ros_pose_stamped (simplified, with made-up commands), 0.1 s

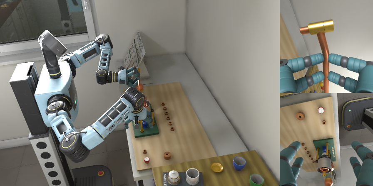R 438 -299 260, 6 34 -94, -99 16 0, 99, tips 19 -58 131, 19 57 131, -19 58 131, -19 -58 131. L 503 12 316, 99 -12 -12, 10 -17 98, 4, tips 19 9 108, 19 -11 108, -19 -11 108, -19 10 108. Base. Camera 368 -1271 1110, 7 82 -57, 99 -14 -8
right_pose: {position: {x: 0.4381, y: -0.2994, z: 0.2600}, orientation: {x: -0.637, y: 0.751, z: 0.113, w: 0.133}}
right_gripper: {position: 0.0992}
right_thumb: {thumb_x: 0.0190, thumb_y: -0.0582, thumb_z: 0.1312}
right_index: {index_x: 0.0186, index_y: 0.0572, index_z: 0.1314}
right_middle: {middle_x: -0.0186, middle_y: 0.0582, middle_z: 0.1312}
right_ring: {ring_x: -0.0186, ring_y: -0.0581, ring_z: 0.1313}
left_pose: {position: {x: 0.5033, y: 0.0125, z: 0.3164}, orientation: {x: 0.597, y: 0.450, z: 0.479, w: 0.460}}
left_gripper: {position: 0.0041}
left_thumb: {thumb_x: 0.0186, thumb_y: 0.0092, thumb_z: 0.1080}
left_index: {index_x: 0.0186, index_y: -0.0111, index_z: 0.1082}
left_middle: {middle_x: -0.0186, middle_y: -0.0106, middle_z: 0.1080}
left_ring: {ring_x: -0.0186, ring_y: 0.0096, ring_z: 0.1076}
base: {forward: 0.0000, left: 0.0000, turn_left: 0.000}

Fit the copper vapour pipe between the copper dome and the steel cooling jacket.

right_pose: {position: {x: 0.4377, y: -0.2998, z: 0.2599}, orientation: {x: -0.637, y: 0.751, z: 0.114, w: 0.133}}
right_gripper: {position: 0.0990}
right_thumb: {thumb_x: 0.0189, thumb_y: -0.0574, thumb_z: 0.1311}
right_index: {index_x: 0.0186, index_y: 0.0576, index_z: 0.1313}
right_middle: {middle_x: -0.0186, middle_y: 0.0574, middle_z: 0.1309}
right_ring: {ring_x: -0.0186, ring_y: -0.0576, ring_z: 0.1313}
left_pose: {position: {x: 0.5015, y: 0.0105, z: 0.2919}, orientation: {x: 0.545, y: 0.460, z: 0.533, w: 0.456}}
left_gripper: {position: 0.0000}
left_thumb: {thumb_x: 0.0186, thumb_y: 0.0007, thumb_z: 0.1016}
left_index: {index_x: 0.0186, index_y: 0.0028, index_z: 0.0969}
left_middle: {middle_x: -0.0186, middle_y: 0.0029, middle_z: 0.0975}
left_ring: {ring_x: -0.0186, ring_y: -0.0024, ring_z: 0.0974}
